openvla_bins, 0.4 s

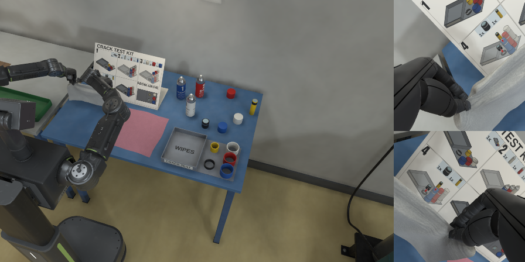R -499 -221 1694, -5 63 78, 29 -73 61, 0, tips 12 34 105, 18 43 106, 4 42 106, -10 38 103, -23 40 92. L -675 -267 1718, -6 63 78, -28 73 -62, 0, tips 12 -31 105, 14 -43 106, 3 -42 105, -10 -38 103, -23 -40 92. Base. Camera 1356, 6 -63 -78

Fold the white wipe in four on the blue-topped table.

115 175 120 134 128 126 0 128 128 128 128 128 128 128 128 128 128 128 128 128 128 128 113 175 120 134 130 127 0 128 128 128 128 128 128 128 128 128 128 128 128 128 128 128 128 128 128
